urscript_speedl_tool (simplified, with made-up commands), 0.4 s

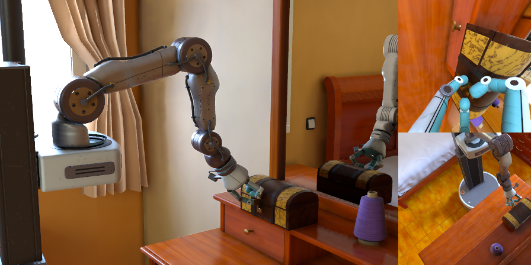R 148 462 1399, 57 78 26, 76 -62 19, 8, tips 0 0 124, 14 8 91, -14 8 91. Camera 516, 0 19 98, 100 0 0

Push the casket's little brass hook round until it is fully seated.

speedl(in_tool([-0.003, 0.001, 0.000, -0.01, -0.02, 0.01]), a=5)
rq_move(236)
set_thumb([0.000, 0.000, -0.003])
set_index([0.000, 0.000, 0.000])
set_middle([0.000, 0.000, 0.000])
